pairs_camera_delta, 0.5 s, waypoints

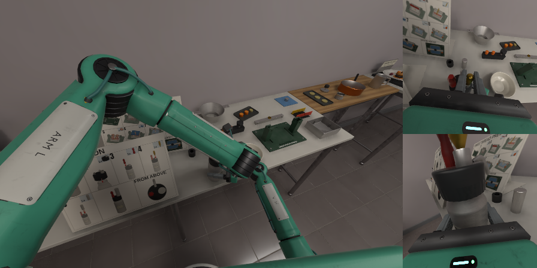R 47 157 749, -97 -4 25, 21 -69 70, 69. L 82 47 648, -17 -14 97, 98 -15 15, 17. Base. Camera 705, 0 -72 -70

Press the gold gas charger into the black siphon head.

R: position x=+1 y=+1 z=+1 rotation rx=-0.1 ry=+0.1 rz=-0.1 grip=-11 | L: position x=+0 y=+1 z=+2 rotation rx=-0.1 ry=+0.0 rz=+0.0 grip=+15 | base forward=+0 left=+0 turn_left=+0.0
